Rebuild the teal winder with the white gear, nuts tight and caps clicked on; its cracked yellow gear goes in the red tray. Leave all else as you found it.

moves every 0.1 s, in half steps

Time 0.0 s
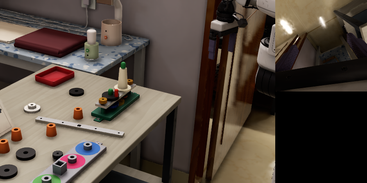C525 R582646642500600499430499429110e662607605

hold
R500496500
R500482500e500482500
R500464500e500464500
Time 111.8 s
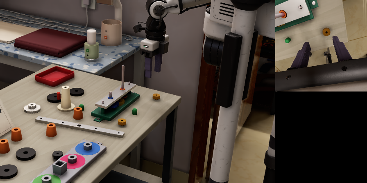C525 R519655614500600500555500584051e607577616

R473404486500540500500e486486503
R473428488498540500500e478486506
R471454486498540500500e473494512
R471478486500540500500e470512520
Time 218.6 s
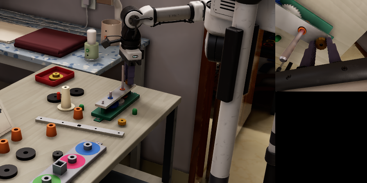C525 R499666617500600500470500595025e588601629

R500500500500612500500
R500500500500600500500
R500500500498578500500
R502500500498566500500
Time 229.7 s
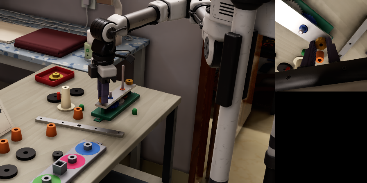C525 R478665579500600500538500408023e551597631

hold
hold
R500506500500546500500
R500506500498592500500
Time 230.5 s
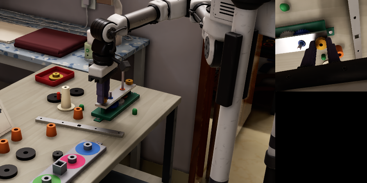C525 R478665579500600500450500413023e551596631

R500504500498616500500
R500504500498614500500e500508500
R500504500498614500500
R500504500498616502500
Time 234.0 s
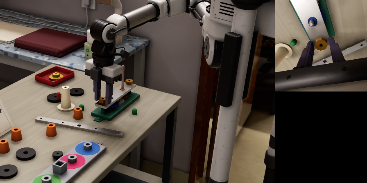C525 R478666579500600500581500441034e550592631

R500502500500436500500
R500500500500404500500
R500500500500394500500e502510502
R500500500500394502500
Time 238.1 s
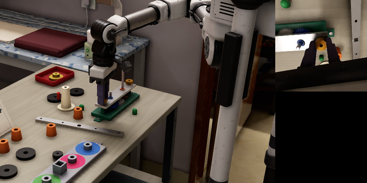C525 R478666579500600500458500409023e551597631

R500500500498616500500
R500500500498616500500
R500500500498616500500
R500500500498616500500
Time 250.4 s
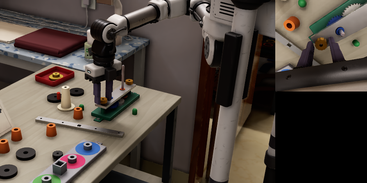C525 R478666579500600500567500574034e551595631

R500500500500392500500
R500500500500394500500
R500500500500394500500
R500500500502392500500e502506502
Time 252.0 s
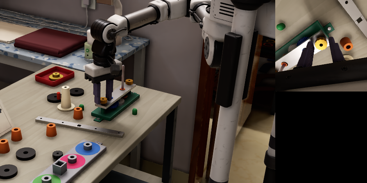C525 R478666579500600500423500436034e551596631

R500500500500392500500
R500500500500392500500
R500500500500400500500
R500500500500436500500
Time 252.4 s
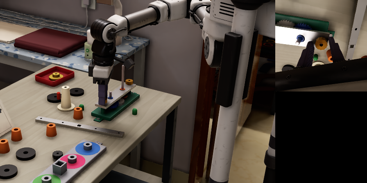C525 R478666579500600500490500401034e551598631

hold
R500500500500496500500
R500500500502500500466
hold
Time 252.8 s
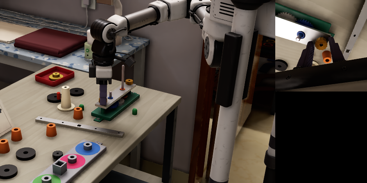C525 R478666579500600499509499400034e551597631

R500500500500500500500
hold
hold
hold
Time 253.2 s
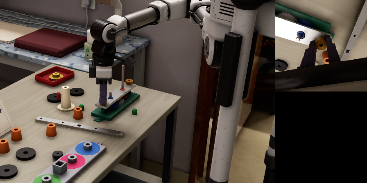C525 R478666579500600500509500400023e551597631

R500500500500508500500
R500500500500546500500
R500500500500588500500
R500500500500612500500
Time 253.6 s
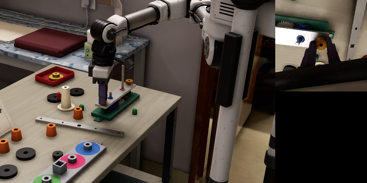C525 R478666579500600500478500403023e551597631

R500500500498616500500
R500500500498616500500
R500500500498616500500e504504502
R500500500498616500500
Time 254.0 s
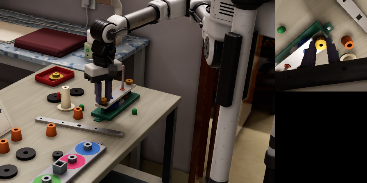C525 R478666579500600500413500451023e551596631

R500500500498616500500
R500500500498616500500
R500500500498616500500
R500500500498616500500
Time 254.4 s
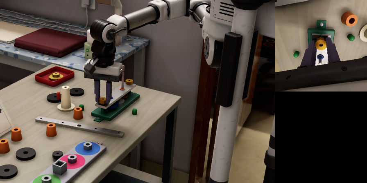C525 R478666579500600500405500532023e551596631

R500500500498616500500e502502500
R500500500498616500500
R500500500500616500500
R500500500500616500500
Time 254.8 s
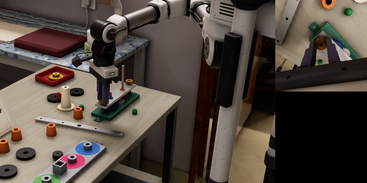C525 R478666579500600500460500591023e551595631

R500500500498616500500e504502502
R500500500498616500500
R500500500498616500500
R500500500498616500500
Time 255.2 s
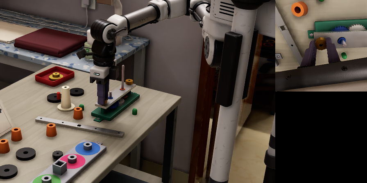C525 R478666579500600500541500591023e551595631

R500500500498616500500
R500500500498616500500
R500500500498616500500
R500500500498616500500e504504502
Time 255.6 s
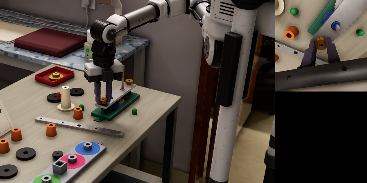C525 R478666579500600501591500541023e550593631

R500500500498618500500
R500500500498618500500
R500498500498608500500
R500498500498570500500
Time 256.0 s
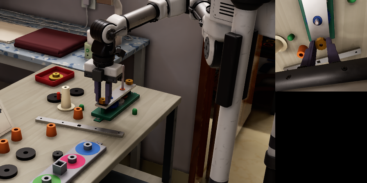C525 R478666579500600500588500452023e550593631

hold
hold
hold
R500498500500500502511
hold
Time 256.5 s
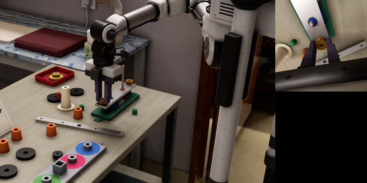C525 R478666579500600500581500442023e551593631

hold
R500500500
R500502500500476500500
R500502500500436500500
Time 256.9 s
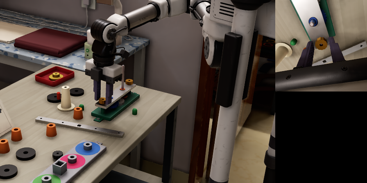C525 R478666579500600500582500443034e551593631

R500500500500406500500
R500500500500394500500
R500500500502392500500e500510502
R500500500502394500500
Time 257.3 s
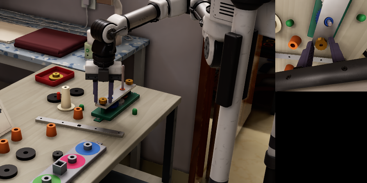C525 R478666579500600500600500506034e551594631

R500500498502394500500
R500500500500394500500
R500500500500392500500
R500500500500392500500
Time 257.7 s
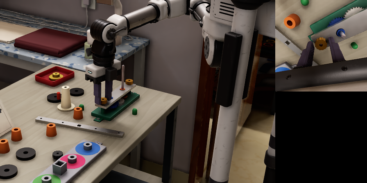C525 R478666579500600500561500580034e551594631

R500500500502392502500e500510500
R500500500500394502500
R500500500500394500500
R500498500502394500500
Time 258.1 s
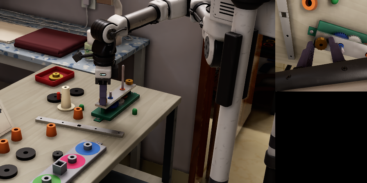C525 R478666579500600499498501600034e551596631

R500500500502392500500
R500500500500392500500
R500500500500394500500
R500500500500394500500e500508500
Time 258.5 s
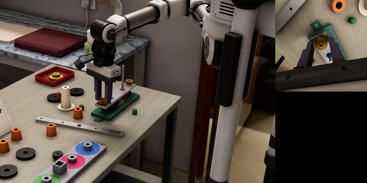C525 R478666579500600500422500563034e551595631

R500500500502392500500
R500500500500392502500
R500498500500416502500
R500500500500458500500
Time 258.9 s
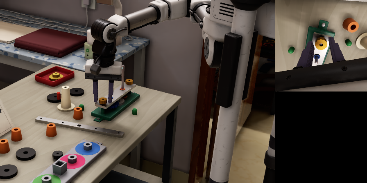C525 R478666579499600500400499496034e552596631

hold
hold
R500500500500500500466
hold
hold
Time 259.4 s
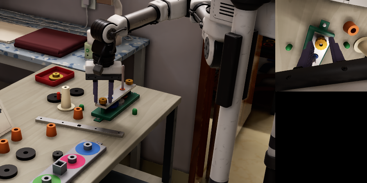C525 R478666579500600500400500491034e551596631

hold
hold
hold
R500500500500524500500
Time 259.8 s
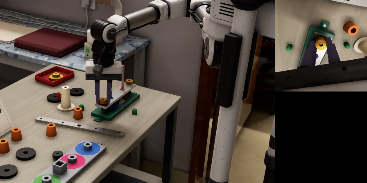C525 R478666579500600500400500491023e551596631

R500500500500564500500
R500500500500596500500
R500500500500606500500e498504500
R500500500498608500500
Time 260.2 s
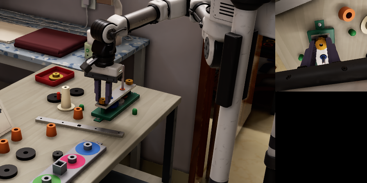C525 R478666579500600500408500538023e551596631

R500500500498610500500
R500500500498612500500
R500500500500614500500
R500500500500612500500
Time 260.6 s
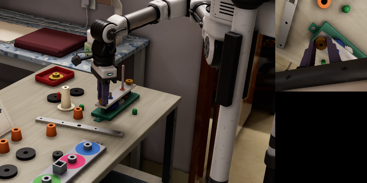C525 R478666579500600500470500595025e551596631

R500500500498612500500
R500500500498610500500
R500500500498610500500
R500500500500610500500
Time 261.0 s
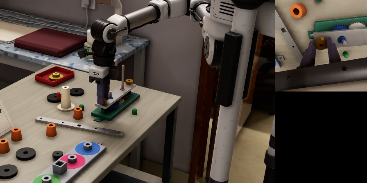C525 R478666579500600500545500589025e551595631

R500500500500612498500
R500500500498610498500
R500500500498610500500
R500500500500600500500e500500500
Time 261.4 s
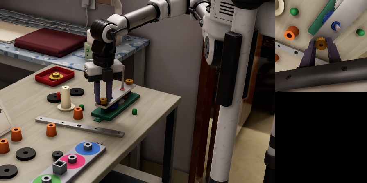C525 R478666579500600500595500532025e551594631

R500500500500582500500
R500500500500566500500
R500500500498560500500
R500500500498548500500
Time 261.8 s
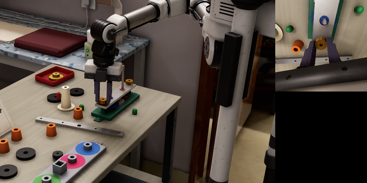C525 R478666579500600500599500487024e551593631

R500500500500528500500
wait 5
R500502500
hold
hold
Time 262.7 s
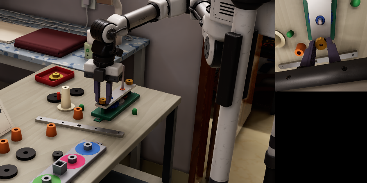C525 R478666579500600500596500470024e551593631

R500502500500500500513
hold
hold
hold
hold
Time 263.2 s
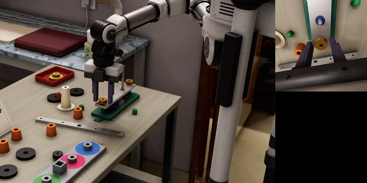C525 R478666579500600500596500470037e551593631

hold
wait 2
R500488500
R498474500
R491456507500498500500
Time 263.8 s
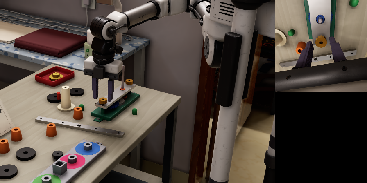C525 R477663579500600500596500471037e551592631

R479450516500496500532
R458460529500494500500
R437478541500492500500
R422492550500488500500
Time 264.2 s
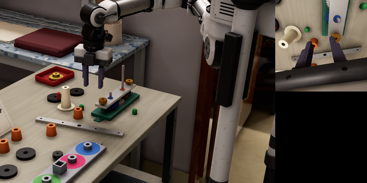C525 R470656584500600500597500474037e548589630

R416498557500488500500e451516492
R412502559500488500500
R410506559500486502500
R412522559502486502500
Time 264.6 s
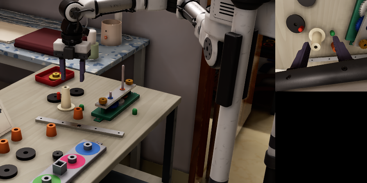C525 R450656598500600499599500485059e537592628

R416542557502488502500
R428562548500490500500
R443572537500492500500
R466562523
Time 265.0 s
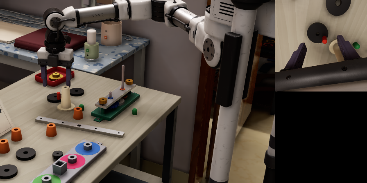C525 R436669607501600499600499492069e525599624

R485544511502498502500
R494522502
hold
R500500500
hold
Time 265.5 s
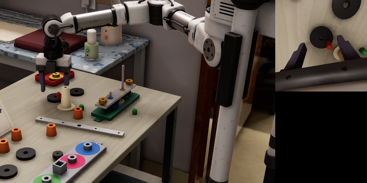C525 R435673608500600500600500492069e523602623

hold
hold
R500506500
R502512502
R502522500
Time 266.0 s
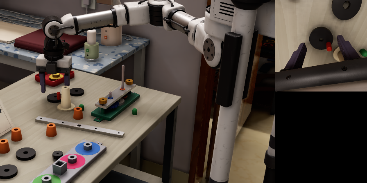C525 R435674608500600500600500492069e524602623

R500530500
R498530498
R500522500
R500512500
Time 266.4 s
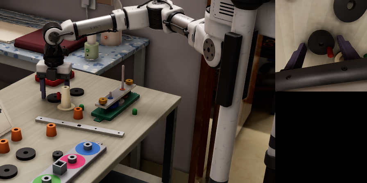C525 R435679608500600500600500492069e523605623

hold
R500500500
R500500500500498500460
R500500500500500500460
R500500500500500500460
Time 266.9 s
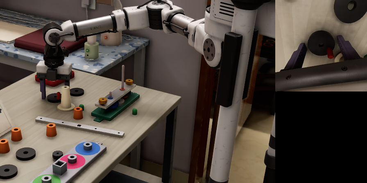C525 R435680608500600500600500492069e523606623

hold
R500500500500500500460
R500500500500500500490
R500500500500500500490
R500500500500500500490
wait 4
R500484500
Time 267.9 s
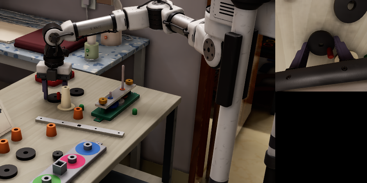C525 R435680608500600500600500492054e523606623

R500464500
R500434500
R504410500
R518396495500496500500
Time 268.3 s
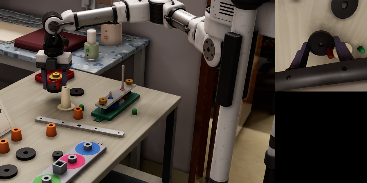C525 R435670608500600500600500492054e524599623

R535398487500492500500e535452511
R562418477500486500500e554462518
R586444469500482500500
R603472462500478498500
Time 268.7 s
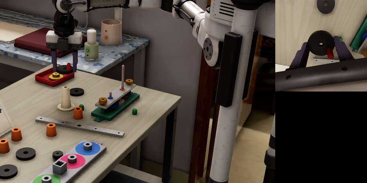C525 R447650604499600500600501501054e535590627

R609490459500476498500
R609504457500476498500
R609512457498476498500
R601530460498478498500
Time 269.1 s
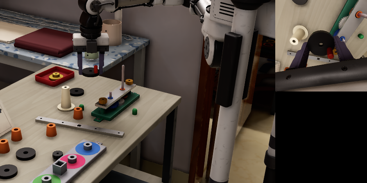C525 R469650595500600500598500518054e553588630

R587548465498480500500
R560552475500486500500
R535542485500492498500e525528506
R513524493e506518504
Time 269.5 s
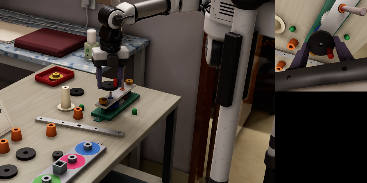C525 R483659590500600500596500529054e563593632

R504510498
hold
hold
R500506500
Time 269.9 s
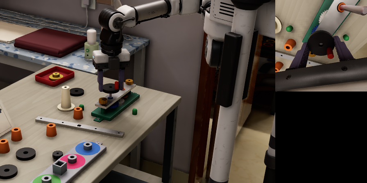C525 R483660589500600500596500529054e563594632

R500516500
R500522500
R500526500
R500524500500500502500
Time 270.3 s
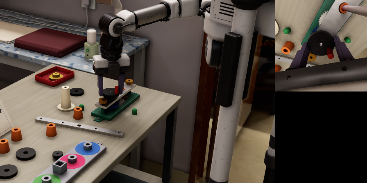C525 R483665589500600500596500529054e563596632

R500522500
R500514500
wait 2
R500502500500500500515
hold
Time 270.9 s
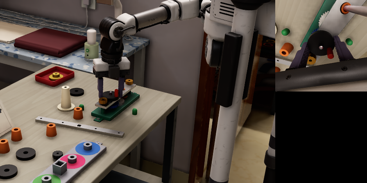C525 R483667589500600500596500529054e563597632

hold
hold
hold
hold
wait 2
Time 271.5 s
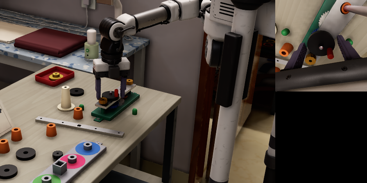C525 R483668589500600500596500529069e563597632

R500486500
R500470500500498500500
R496452500500494500500
R490442501500490500460
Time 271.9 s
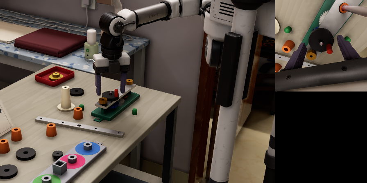C525 R483662589500600500595500531069e563594632

R480450502500482500460
R472470502500474498460
R464488501500468498500
R462496501500464500467
